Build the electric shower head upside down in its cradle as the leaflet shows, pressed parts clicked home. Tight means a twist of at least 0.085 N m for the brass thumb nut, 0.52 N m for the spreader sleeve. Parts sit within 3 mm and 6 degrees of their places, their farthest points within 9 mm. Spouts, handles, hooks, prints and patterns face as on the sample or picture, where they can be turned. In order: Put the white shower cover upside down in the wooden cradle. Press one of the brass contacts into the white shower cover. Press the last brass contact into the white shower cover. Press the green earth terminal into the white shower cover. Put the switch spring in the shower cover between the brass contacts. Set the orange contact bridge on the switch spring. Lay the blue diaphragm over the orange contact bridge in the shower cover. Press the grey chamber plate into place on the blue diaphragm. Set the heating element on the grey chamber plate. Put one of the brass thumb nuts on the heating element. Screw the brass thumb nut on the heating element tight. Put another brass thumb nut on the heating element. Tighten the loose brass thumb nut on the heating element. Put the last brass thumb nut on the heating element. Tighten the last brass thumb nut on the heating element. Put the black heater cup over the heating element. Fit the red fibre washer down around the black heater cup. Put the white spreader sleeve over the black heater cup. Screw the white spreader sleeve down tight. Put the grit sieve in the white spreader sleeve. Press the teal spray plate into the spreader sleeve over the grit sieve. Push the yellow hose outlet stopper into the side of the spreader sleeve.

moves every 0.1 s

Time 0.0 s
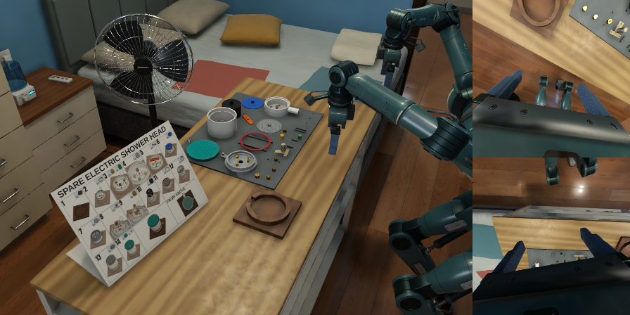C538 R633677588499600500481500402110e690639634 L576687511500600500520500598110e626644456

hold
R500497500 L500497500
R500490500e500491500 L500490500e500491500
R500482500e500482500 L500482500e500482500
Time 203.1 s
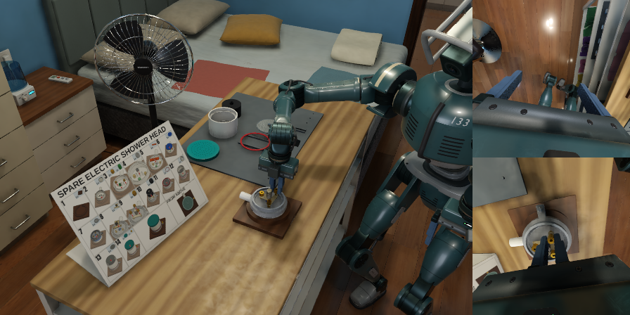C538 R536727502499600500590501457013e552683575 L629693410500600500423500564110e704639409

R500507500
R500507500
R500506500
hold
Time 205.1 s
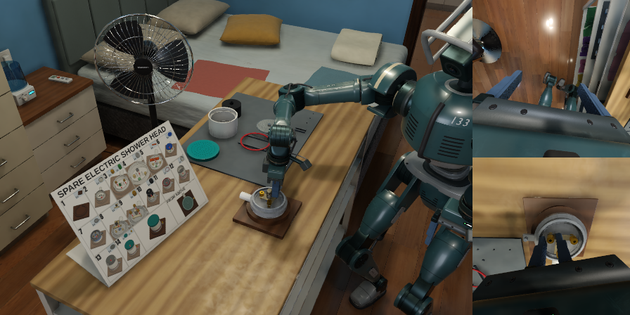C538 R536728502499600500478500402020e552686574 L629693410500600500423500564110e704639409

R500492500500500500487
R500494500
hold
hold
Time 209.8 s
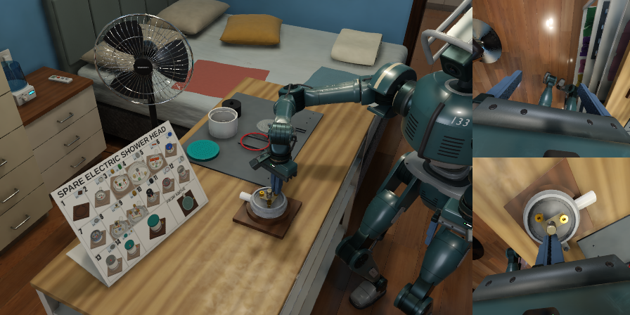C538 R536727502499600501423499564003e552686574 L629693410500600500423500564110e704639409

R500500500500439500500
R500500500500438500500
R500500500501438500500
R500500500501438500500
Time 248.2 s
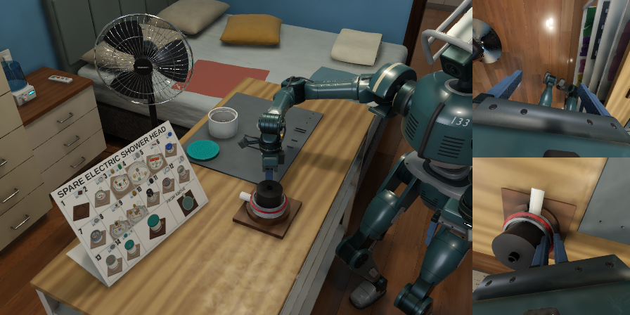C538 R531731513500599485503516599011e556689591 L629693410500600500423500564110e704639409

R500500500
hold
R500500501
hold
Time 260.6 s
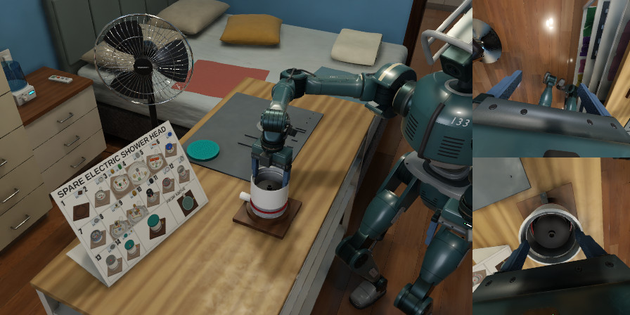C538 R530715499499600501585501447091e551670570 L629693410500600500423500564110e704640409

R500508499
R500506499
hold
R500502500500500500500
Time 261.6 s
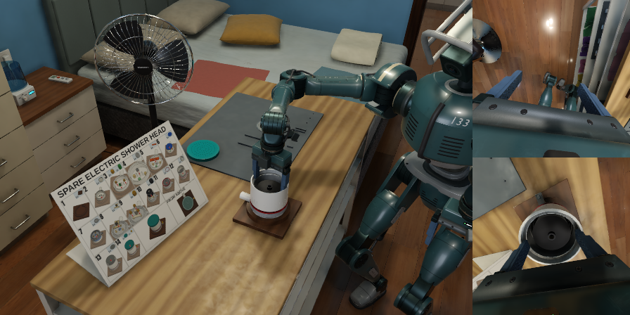C538 R530716499499600500572501430091e551671571 L629693410500600500423500564110e704640409

R500502500500555500500
R500502500500556500500
R500502500500557500500
R500502499500557500500
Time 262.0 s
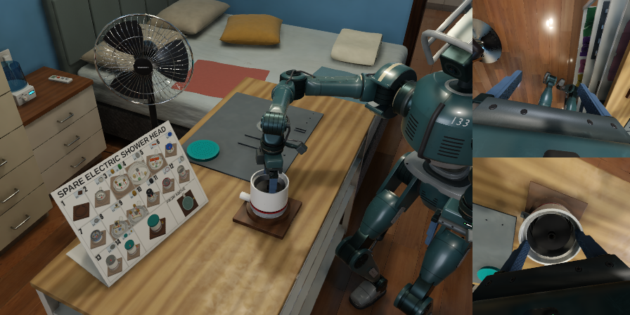C538 R530716499498600500499500400091e551672571 L629693410500600500423500564110e704640409

R500502499499556500500
R500502499499556500500
R500502499499556500500e500498500
R500502499499556500500
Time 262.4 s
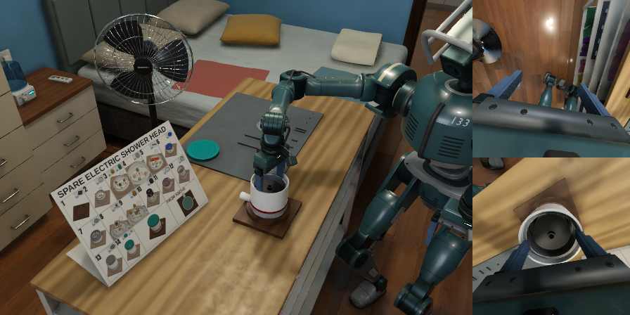C538 R530716499499600501427500432091e551672570 L629693410500600500423500564110e704640409

R500502499499556501500
R500502499499557501500
R500502499498557501500
R499502499498557501500
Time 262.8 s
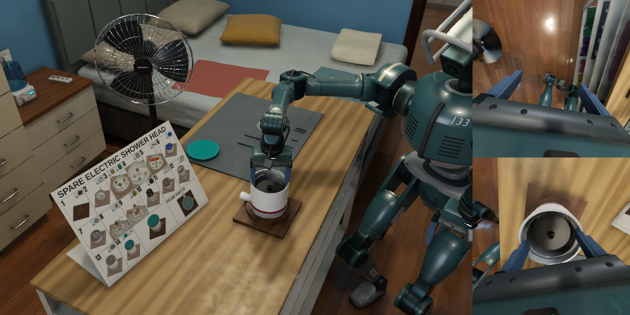C538 R530716499499600501400499507091e551672570 L629693410500600500423500564110e704639409

R499502499499556501500
R499502499499556501500
R499502499499557502500
R499502499499557502500e500497501
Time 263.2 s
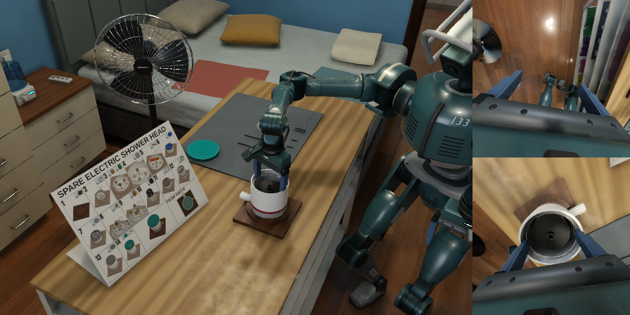C538 R530717499500600501437500577091e551672570 L629693410500600500423500564110e704639409

R499502499499557502500
R499502499499556502500
R499502499500556502500
R499502500500557502500
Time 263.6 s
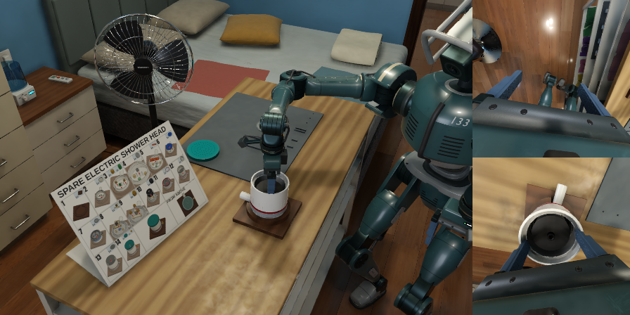C538 R530717499500600500512500599091e551672570 L629693410500600500423500564110e704639409

R499502500500557502500
R499502500500557502500
R499502500500557501500
R499502500500557501500
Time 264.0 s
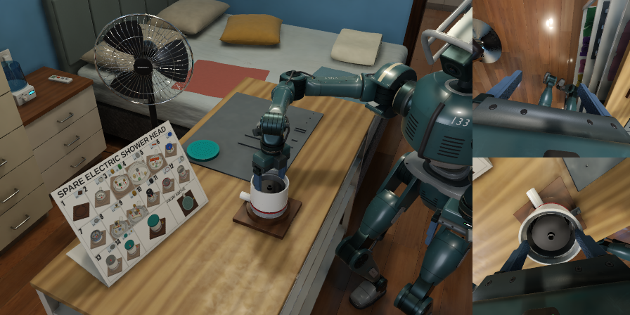C538 R530717499500600500575501567091e551672571 L629693410500600500423500564110e704639409

R499502500500556501500
R499502500501553501500
R499502500501534501500
hold
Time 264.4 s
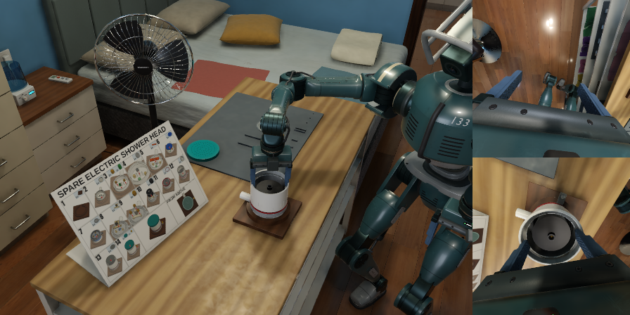C538 R530717499499600500600501503091e551673571 L629693410500600500423500564110e704639409

hold
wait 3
R500500500501501501490
R500498500501497501500
R500498500501476501500
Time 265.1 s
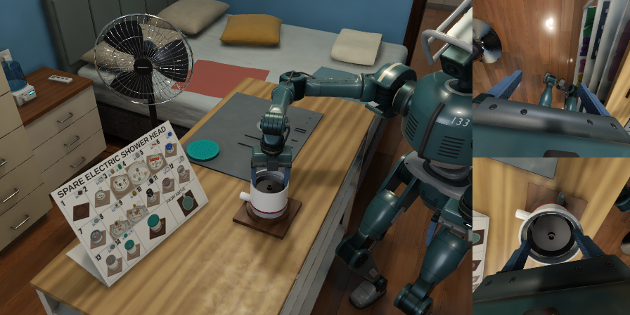C538 R530717499499600500600501504082e551673571 L629693410500600500423500564110e704639409

R500499500501454500500e500496500 Le501500500
R500501500501442500500
R499501500500440500500
R500500500500440500500
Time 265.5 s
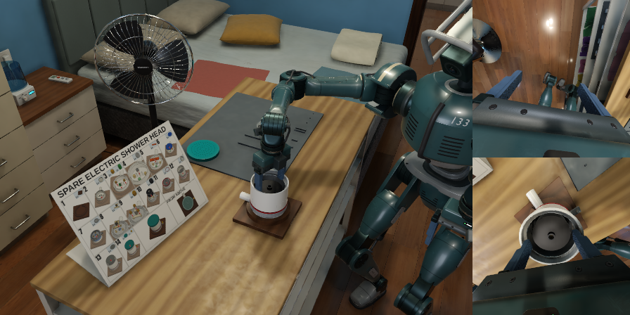C538 R530717499499600500569501572081e551672571 L629693410500600500423500564110e704639409

R500500500501441500500
R500500500501441500500
R500500500501440500500
R500500500500440500500
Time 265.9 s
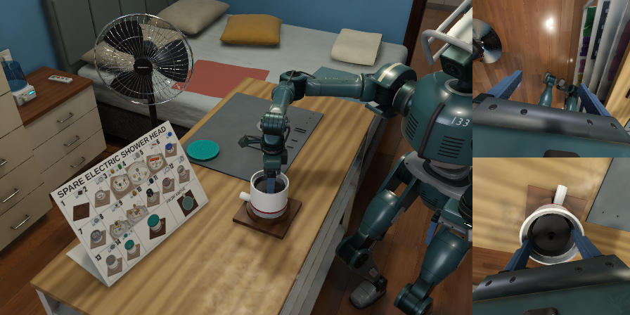C538 R530716499499600500490500600081e551672570 L629693410500600500423500564110e704639409

R500500500500439500500
R500500500501440500500
R500500500501440500500e500498499
R500500500500441500500
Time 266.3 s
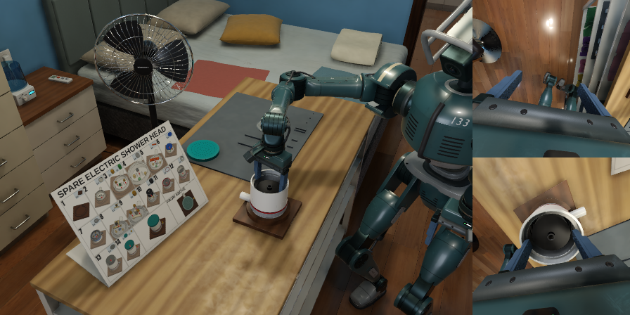C538 R530716499499600500417499555081e551672570 L629693410500600500423500564110e704639409

R500500500500441500500
R500500500501440500500
R500500500501443500500
R500500500500464500500
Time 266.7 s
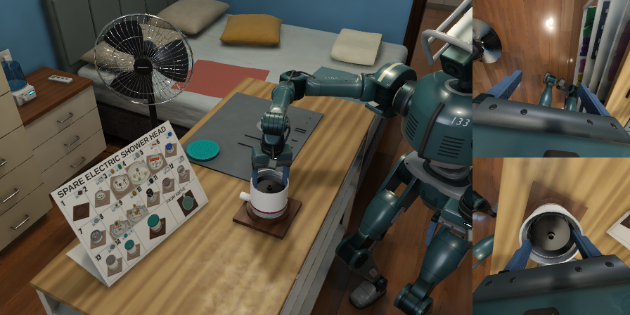C538 R530716499498600500403499474081e551672570 L629693410500600500423500564110e704639409

R500501500500486500500
hold
R500500500
R500500500500501500519
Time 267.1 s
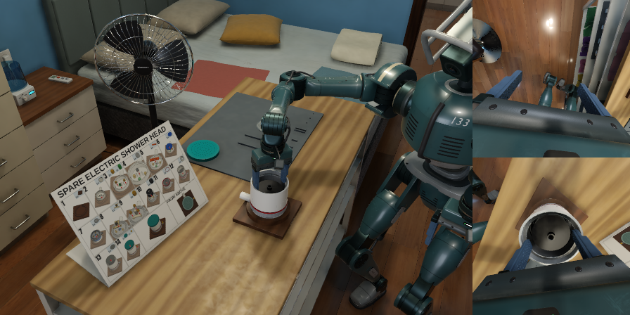C538 R530717499498600500407499462081e551672570 L629693410500600500423500564110e704639409

R500501500
R500502500500504500500
R500502501500521500500
R500502501500541499500e500497499
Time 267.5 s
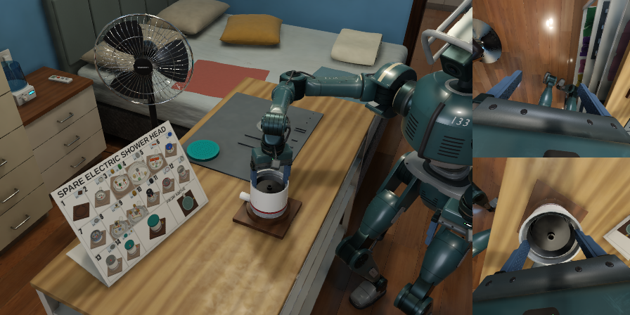C538 R530717499498600500402498482090e551672571 L629693410500600500423500564110e704639409

R500502500500552500500
R500502500499554500500
R500502500499554500500
R500502500499554500500
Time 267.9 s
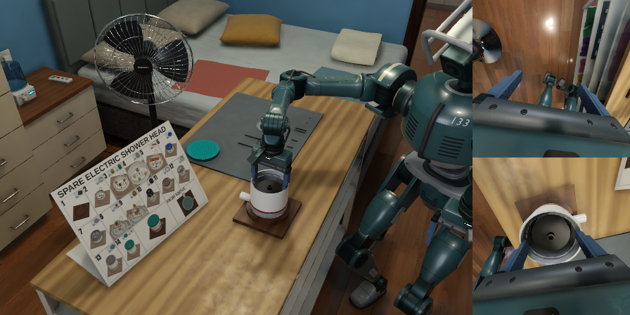C538 R530717499498600501417498556090e551672570 L629693410500600500423500564110e704640409

R500502500499554500500
R500502500499554500500
R500502500499554500500
R500502499499554501500
